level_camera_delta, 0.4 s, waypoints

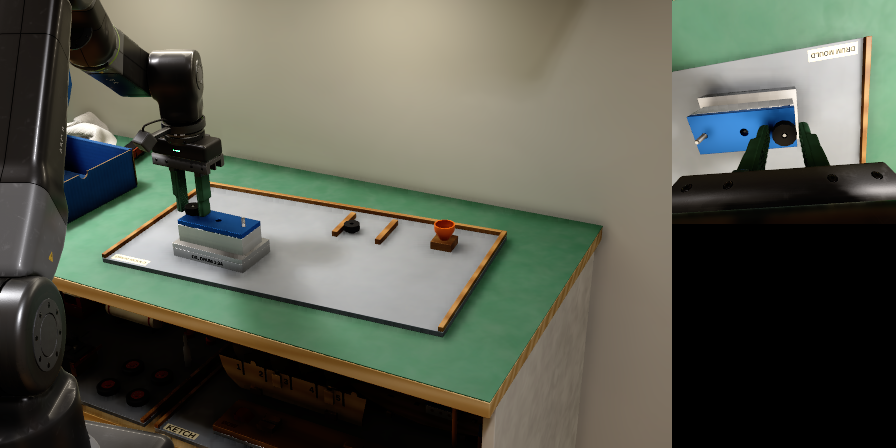R -261 633 1360, 0 100 0, -87 0 50, 34. Camera 720, -2 44 90, 100 4 0

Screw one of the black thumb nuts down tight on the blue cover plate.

R500500500500500500486
